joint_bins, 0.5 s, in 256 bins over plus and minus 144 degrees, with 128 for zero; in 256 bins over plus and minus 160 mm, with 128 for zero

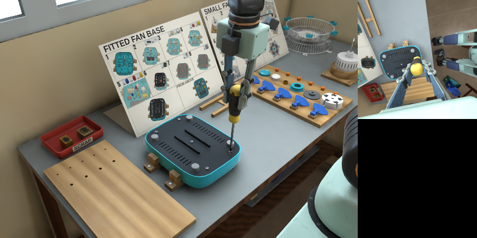R joints -21 8 -44 124 8 50 62, 371 -124 1022, 0 0 -100, -100 -1 0, 31. Torso joints 372. Base. Camera -25 461 1469, 57 -57 -59, -71 -70 -1

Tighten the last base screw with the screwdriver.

122 130 121 127 131 129 179 41 128 128 128 128
